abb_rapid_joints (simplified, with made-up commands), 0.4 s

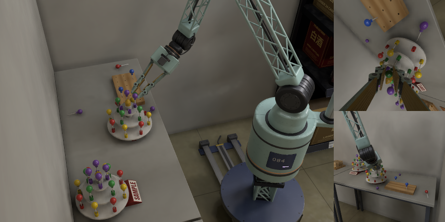R joints 114 32 131 100 50 -10, -11 -716 176, 56 -60 -57, 42 80 -42, 23. Torso joints 50. Base. Camera 1372 -430 1397, -72 -7 -69, -11 99 0
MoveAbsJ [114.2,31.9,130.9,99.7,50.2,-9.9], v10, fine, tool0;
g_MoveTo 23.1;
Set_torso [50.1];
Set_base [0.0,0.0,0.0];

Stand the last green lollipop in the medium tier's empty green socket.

MoveAbsJ [114.2,33.3,131.2,101.1,50.4,-12.1], v40, fine, tool0;
g_MoveTo 0.3;
